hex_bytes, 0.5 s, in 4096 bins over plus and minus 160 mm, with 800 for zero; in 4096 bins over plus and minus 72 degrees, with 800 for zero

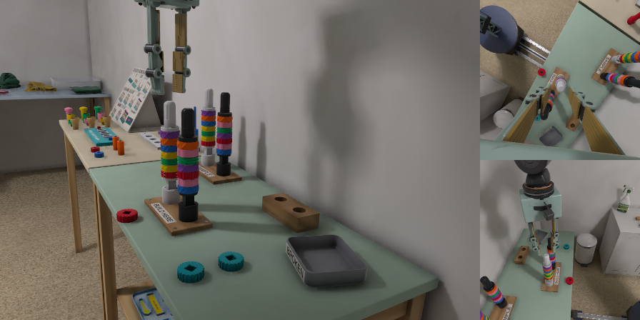R -157 77 887, 0 100 0, 61 0 79, 50. Camera 377, 1 27 96, 100 -3 0

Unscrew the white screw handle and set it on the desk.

8078279908048059A2B78
